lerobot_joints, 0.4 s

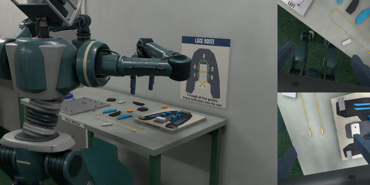R joints 78 83 -65 131 -81 95 162, 325 -307 189, 4 9 -99, 92 -40 0, 110. L joints 112 17 -84 104 -67 96 -91, 352 5 288, 0 0 -100, 0 -100 0, 110. Torso joints 416. Base. Camera -1119 -823 544, 91 34 -23, 35 -94 0
{"right_j1.pos": 77.6, "right_j2.pos": 82.6, "right_j3.pos": -64.8, "right_j4.pos": 130.9, "right_j5.pos": -80.7, "right_j6.pos": 95.3, "right_j7.pos": 162.5, "right_grip.pos": 100, "left_j1.pos": 111.7, "left_j2.pos": 17.3, "left_j3.pos": -84.2, "left_j4.pos": 104.1, "left_j5.pos": -66.7, "left_j6.pos": 96.3, "left_j7.pos": -90.8, "left_grip.pos": 100, "t1.pos": 416.3, "forward.pos": 0.0, "left.pos": 0.0, "turn_left.pos": 0.0}

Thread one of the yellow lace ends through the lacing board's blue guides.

{"right_j1.pos": 71.1, "right_j2.pos": 83.9, "right_j3.pos": -68.9, "right_j4.pos": 132.8, "right_j5.pos": -87.8, "right_j6.pos": 87.9, "right_j7.pos": 162.2, "right_grip.pos": 60, "left_j1.pos": 111.8, "left_j2.pos": 17.3, "left_j3.pos": -84.2, "left_j4.pos": 104.1, "left_j5.pos": -66.7, "left_j6.pos": 96.3, "left_j7.pos": -90.8, "left_grip.pos": 100, "t1.pos": 416.2, "forward.pos": -0.1, "left.pos": 0.2, "turn_left.pos": 0.0}
